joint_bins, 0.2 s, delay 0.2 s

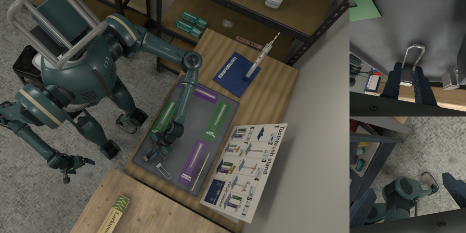R joints -53 18 15 123 -142 58 21, 165 -310 663, 26 19 -94, -45 -84 -30, 110. L joints 80 23 -100 90 -66 45 -53, 430 -63 874, -16 -64 -75, 97 -25 1, 21. Torso joints 383. Base. Camera 596 -206 2002, -16 31 -94, 78 62 7

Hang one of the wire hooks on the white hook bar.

128 128 128 128 128 128 128 255 133 130 131 131 130 132 132 0 128 128 128 128
